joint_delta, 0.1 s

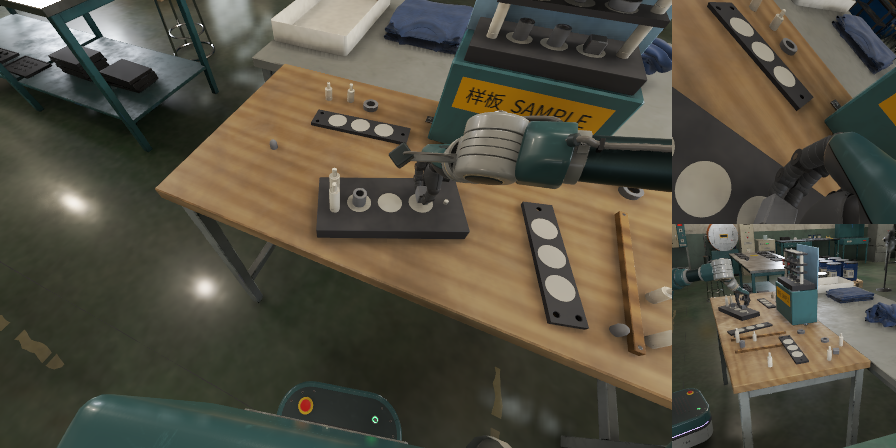R joints 108 49 -117 122 56 -60 77, 511 -100 69, -1 -1 -100, 99 15 -1, 23, tips 16 28 124, 24 65 125, 6 65 125, -10 42 56, -22 42 51. Torso joints 616. Base. Camera 122 9 504, 54 10 -83, 17 -99 0

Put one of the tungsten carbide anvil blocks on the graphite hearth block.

R478499496496470511509485t502519494i499491498m500490496r500500500l501499501 B500500500
